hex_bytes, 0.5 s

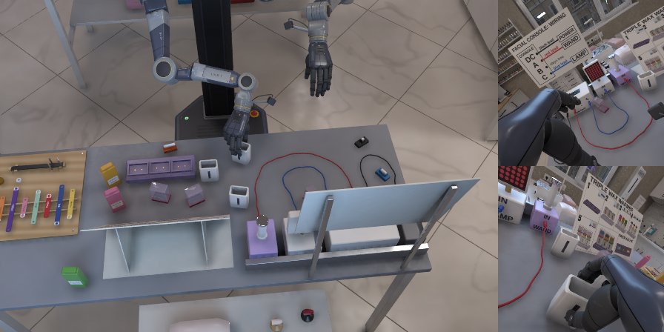R -41 1454 1046, 3 94 -33, -41 -29 -86, 41, tips 15 15 125, 24 71 125, 6 71 125, -10 40 66, -21 39 59. L 198 1247 1165, -11 94 -32, -13 31 94, 96, tips 15 12 123, 21 -106 124, 4 -106 125, -13 -107 122, -28 -104 102. Base. Camera 1520, -1 83 56, 100 1 0

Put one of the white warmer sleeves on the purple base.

7FC80280B800800800C4C80C8FD7D87F67A87E77FD7B07E68017FF7C38058007D2800800800800800800000800800800800800800800800800800800800800800800800800800
